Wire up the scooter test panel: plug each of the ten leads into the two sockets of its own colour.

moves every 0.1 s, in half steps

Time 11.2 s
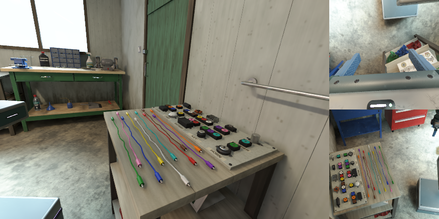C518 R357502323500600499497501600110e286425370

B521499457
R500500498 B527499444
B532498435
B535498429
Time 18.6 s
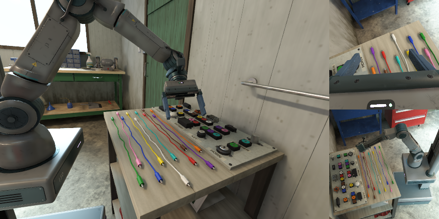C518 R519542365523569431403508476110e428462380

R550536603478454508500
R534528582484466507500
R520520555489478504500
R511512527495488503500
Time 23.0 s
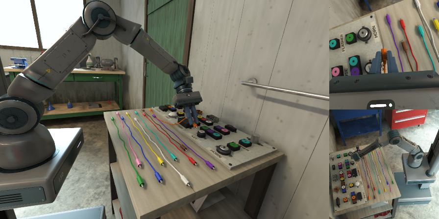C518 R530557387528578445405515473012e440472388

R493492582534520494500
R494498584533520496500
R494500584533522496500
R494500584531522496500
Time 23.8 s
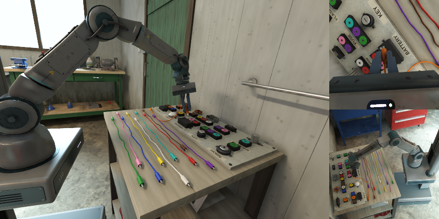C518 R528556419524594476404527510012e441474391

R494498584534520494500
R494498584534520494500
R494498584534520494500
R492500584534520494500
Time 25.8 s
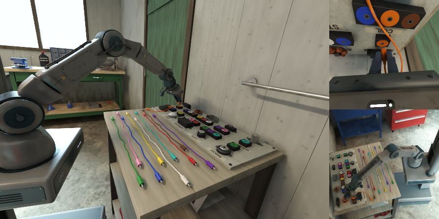C518 R526564493546578541433500574012e439487411

hold
hold
hold
R502504498500500498500
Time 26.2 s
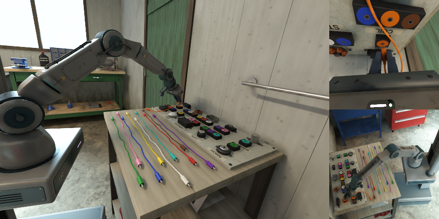C518 R526564493546578541433500574012e439487411

R502508498
R502510498
R502510498
R500514498
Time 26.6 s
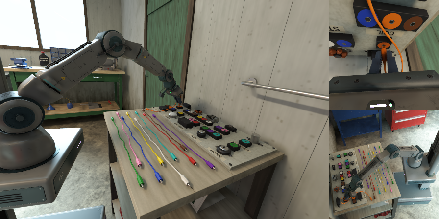C518 R526566493547578542433501574012e440487411

R500518500
R500522500500500500500
R502528500
R500528500
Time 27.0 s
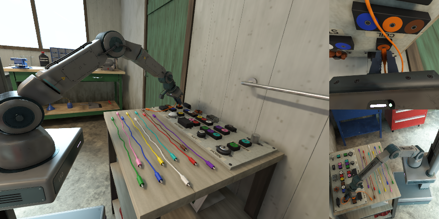C518 R527567493548577543433500574012e440488412

R502530500
R502530500
hold
hold
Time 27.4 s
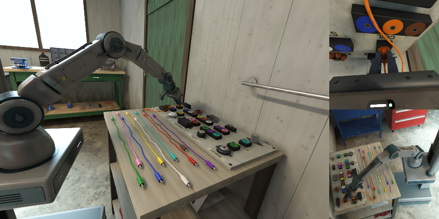C518 R527568493548576543433500574012e440488412

R500520500
R500516500
R500510500
R500502500
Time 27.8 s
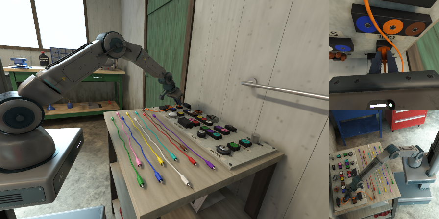C518 R527568493548577543433501574011e440488412

R500496500
hold
hold
R500496498500500500510
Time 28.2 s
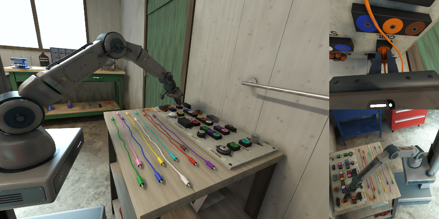C518 R527568493547578542433501574011e440488412

R500496498500500500506
hold
R498500500
R498498500
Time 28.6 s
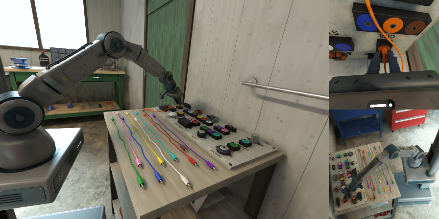C518 R527568493547578542433501574017e440488412

R493490495
R490482490
R486476487
R484474487
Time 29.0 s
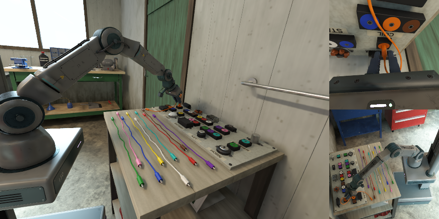C518 R524564491547578542433501574017e438485410

R485476485
R485474485
R485476485500500502500
R484474487501504506500
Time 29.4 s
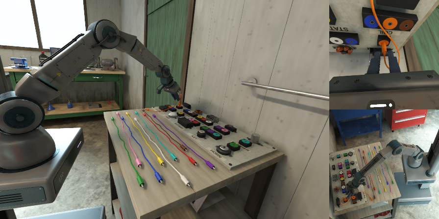C518 R521559488546578542433500575017e435480407

R482476487501510514500
R480476486500516522500
R478480486498520530500
R478482488500522533500
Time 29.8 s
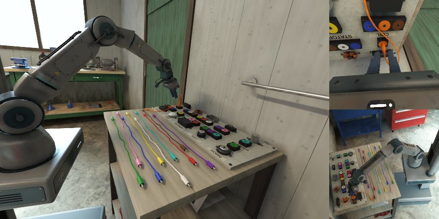C518 R517554485537585537444489582017e434477406

R476486487500522533500
R472490487500522533500
R470496488500522535500
R469498490500522535500
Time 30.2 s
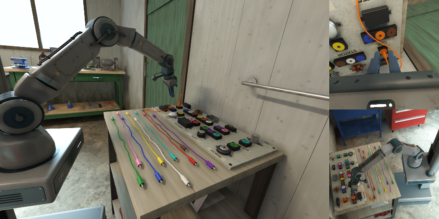C518 R511553483522592532462477590017e435478405

R469502492500522533500
R469506492500524533500
R469508492500524535500
R471508493500522535500
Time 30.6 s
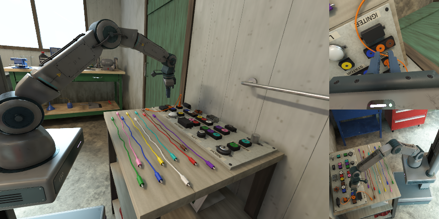C518 R505554481507595530482471594017e437480405

R471510493500522533500
R469512494500522533500
R471512495500522533500
R472510495500522533500
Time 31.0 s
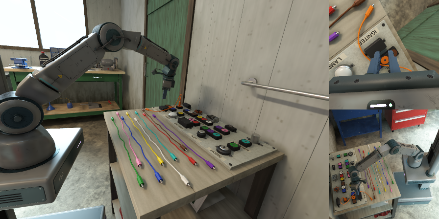C518 R498556480488594531507469595017e440482405

R472510495500522533500
R471512495500522533500
R471512493500522535500
R471512493500522535500
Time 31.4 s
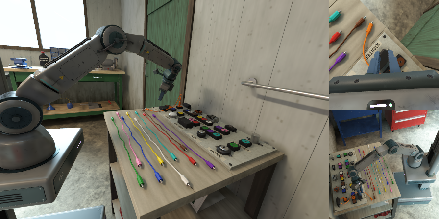C518 R492559479471589535529474592017e443484404

R471512495500522533500
R471514495500524533500
R472514495500524533500
R473514493500522533500
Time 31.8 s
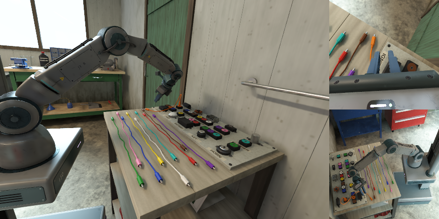C518 R487561478459582540547481586017e446485402

R473514493500522533500
R473514493500522533500
R474516495500522533500
R474514495501518529500
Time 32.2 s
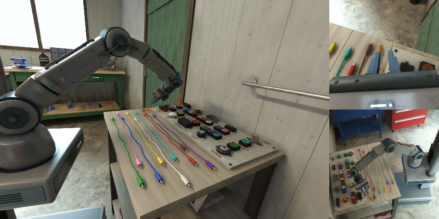C518 R481565477448570549565496576017e449486399

R474514495501512518500
R477512494501506508500
R484508497
hold
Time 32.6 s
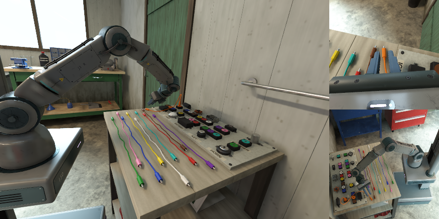C518 R477567476446566551568499573017e449485397

R500500500500500500500
hold
R498502500
R493514505
R486528512
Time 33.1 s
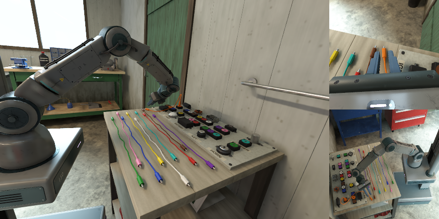C518 R476568476446566552568499573017e449485398

R481540517498500502500
R481542517
R486538512
R493530505
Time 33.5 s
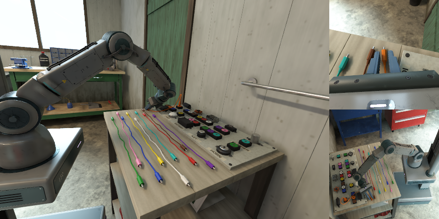C518 R473577480445566551568500573017e450488401

R498516502
hold
R500506500500500500482
hold
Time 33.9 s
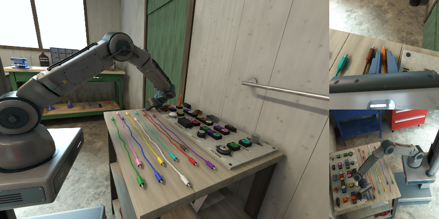C518 R473578480445566551568500573012e450489401

hold
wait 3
R500492498
R503480496498500498500
R505466495498496491500
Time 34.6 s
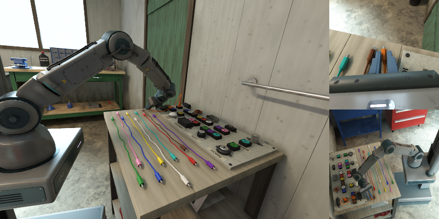C518 R473575479446567551568500573011e450488400

R507462493495492485500
R507464493492488476500
R509466494491484470500
R512466492492482466500
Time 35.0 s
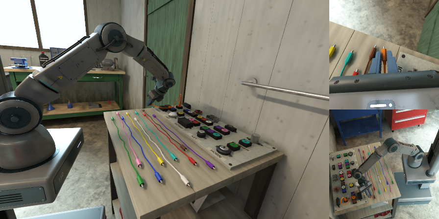C518 R474569478453577543562494578011e444482401

R514466492492482466500
R517468495492484466500
R521472498490484466500
R523474498490482466500
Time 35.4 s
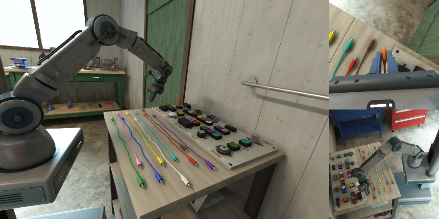C518 R478562477468589533549485586011e436477402

R524474500490482466500
R528478501492484466500
R531482506492484466500
R533484506490482466500
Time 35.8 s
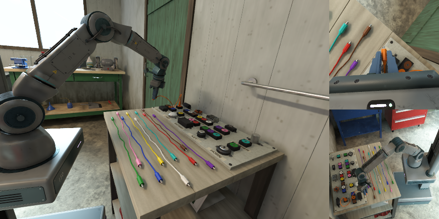C518 R484557477487596524534481592011e431474404

R533486508490482466500
R533488508490484466500
R533490508492484466500
R533494510492482466500
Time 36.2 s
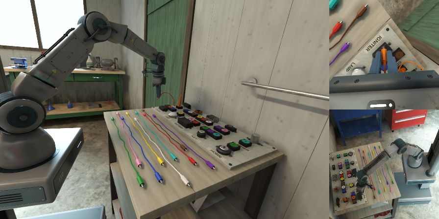C518 R492554479511598516515482597011e427474408

R535494511492482466500
R535494511490484466500
R535494511490484466500e473504523
R535496511490482466500
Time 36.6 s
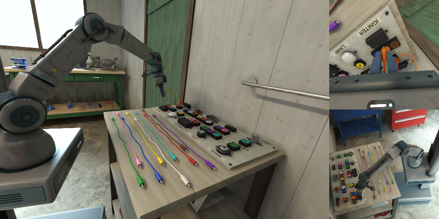C518 R499553482532594512499488599011e422475412

R535498511492482466500
R535502511492484466500
R535510509492484466500
R531518508491484470500
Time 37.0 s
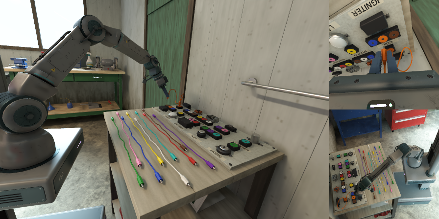C518 R505554484550586512486495599011e418476416

R525526507493486474500
R519530506497492483500
R513532505499498492500
R512532500
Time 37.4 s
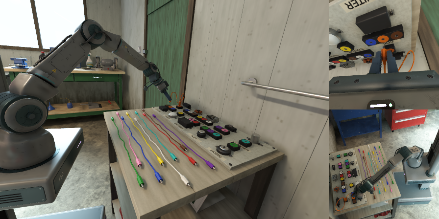C518 R510560485560579512479501598011e416479420

R508528501
R504518499500500500500
hold
hold
hold
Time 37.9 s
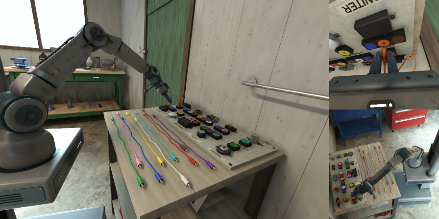C518 R511563485560579512479501598011e417481422

hold
R500504500500498498500
R500510502
R500512500
R500512500498500498500
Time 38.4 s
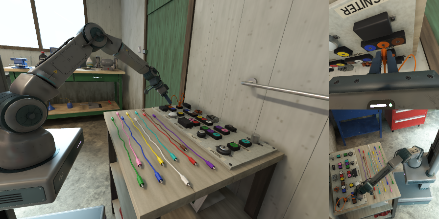C518 R511565485561578513478501598011e417481422

R500514500
R500516502
R500520500
R500528500
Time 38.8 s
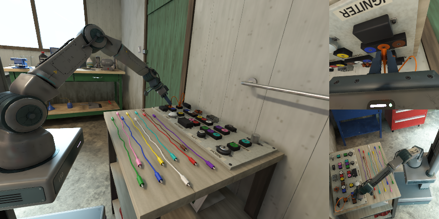C518 R511567485562577513478501598011e416483424

R500532500
R502538500499500504500
R502532500
R502528500
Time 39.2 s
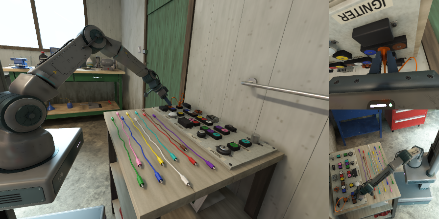C518 R511568485563577514478501598011e415484425

R500520500
R500510500
R500502500
R500496500
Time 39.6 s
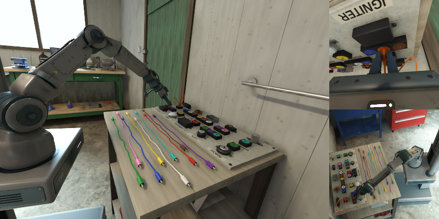C518 R511568485562577513478501598011e416483424

R500494500
hold
hold
R500494500500500500510
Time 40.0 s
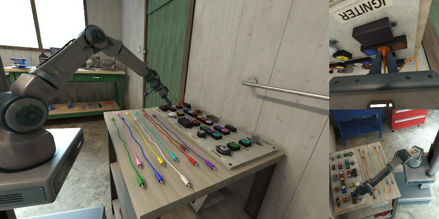C518 R511568485561578513478501598011e417483424

R500494500500500498507
hold
R498502500500500500500
R494496497
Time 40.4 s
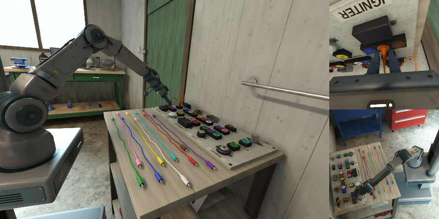C518 R511567485561578513478501598018e416483424

R485482495
R469462494
R457448490
R455440481496496501500
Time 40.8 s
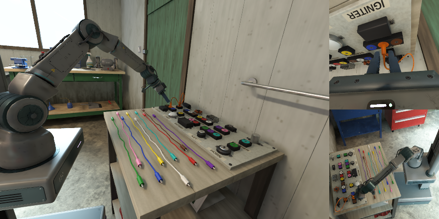C518 R505561484561578513478501598018e412477421

R459440468489490506500
R472452452482484509500
R492470433475480512500
R508488424473476513500
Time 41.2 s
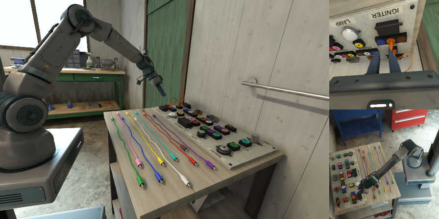C518 R499551475556582509468511594018e410468410

R521500420471474513500
R525504421471474513500
R525506421471476513500
R525506421471476513500
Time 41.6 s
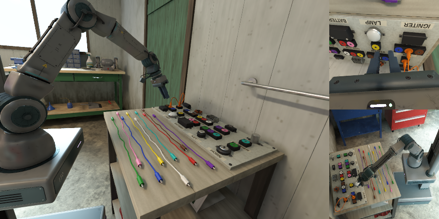C518 R504551458547588501450525583018e416466402

R523506421471476513500
R525504421471476513500
R525506419473476513500
R525506419473474513500
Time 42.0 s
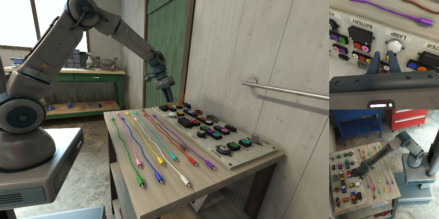C518 R508552442539592490434535567018e421465397

R525506421471474513500
R525504421471476513500
R525506421471476513500
R525506419471476513500
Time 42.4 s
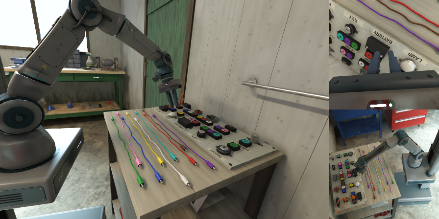C518 R513553425532592478420539546018e426466393

R525506421471476513500
R525506421471476513500
R525506421471476513500
R527506422472474511500
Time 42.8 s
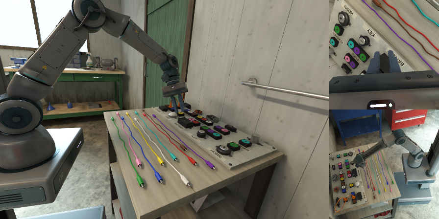C518 R518555409528589464410538523018e430467391

R527506422472474511500
R525504421471476513500
R525506421471476513500
R525506421471476513500
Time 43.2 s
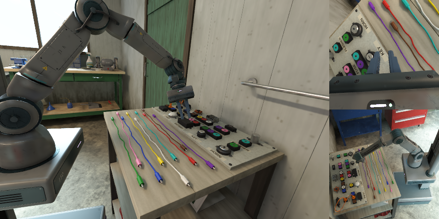C518 R523556394527584453405532502018e434468389

R525506421471476513500
R525508421473476511500
R524512423473476511500
R523516423471476513500
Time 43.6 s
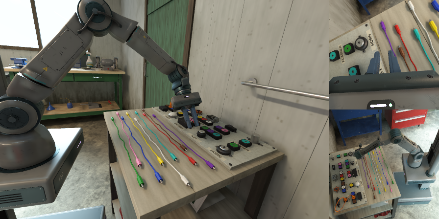C518 R528558376529575441405520477018e438470387

R524520425471474513500
R524526425472476511500
R522530427473478511500
R519530441480482508500
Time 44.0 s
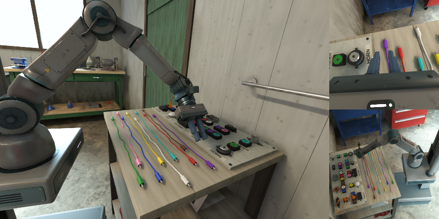C518 R533563360534565432409504459018e442473386

R514524456489488504500
R507514473496496501500
R504506489
hold
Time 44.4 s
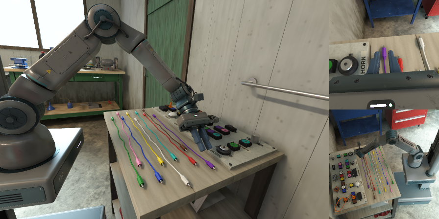C518 R535566354535563431411500454018e445475386

hold
hold
R503514493
R509528483
R515538476
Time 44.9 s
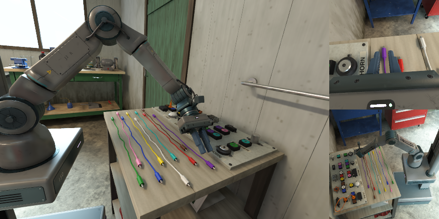C518 R536569352535563431411500454018e447477386

R514538478498500500500
R509536483
R506530491
R501516494
